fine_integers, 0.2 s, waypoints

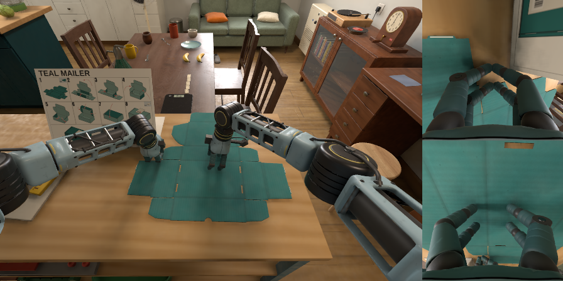R 567 -11 21, 0 18 -98, -100 -1 0, 48, tips 19 -33 131, 19 31 131, -19 32 131, -19 -32 131. L 605 214 15, 38 6 -92, 93 -4 38, 0, tips 19 5 130, 19 -8 130, -19 -4 129, -19 9 130. Base. Head 0 47. Camera 127 2 596, 68 0 -73, 0 -100 0
56682,-1129,2129,-21341,21176,1882,4752,1851,-3275,13133,1857,3096,13101,-1857,3223,13067,-1857,-3191,13100,60492,21405,1521,20655,20030,4641,0,1856,544,13020,1857,-775,13013,-1857,-427,12874,-1857,857,13025,0,0,0,16,8189

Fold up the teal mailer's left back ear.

56682,-897,794,-21185,21063,2106,4777,1782,-3077,13181,1857,3396,13301,-1857,3252,13059,-1857,-3218,13092,60656,18869,5609,20584,20098,4556,0,1856,438,12931,1857,-437,12836,-1857,-518,12876,-1857,457,12903,1,-5,0,14,8188
